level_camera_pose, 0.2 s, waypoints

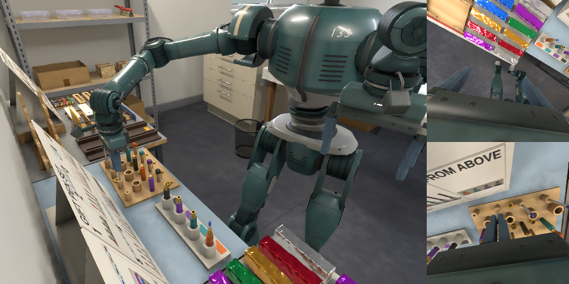R -280 483 669, 0 100 0, -58 0 81, 4. L 260 254 387, 0 100 0, -80 0 60, 110. Base. Camera 1355, 1 51 86, 100 -2 0
R430621417500600500442500581004 L565563347500600500420500560110 B500500500

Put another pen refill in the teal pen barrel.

R430617417500600500442500581000
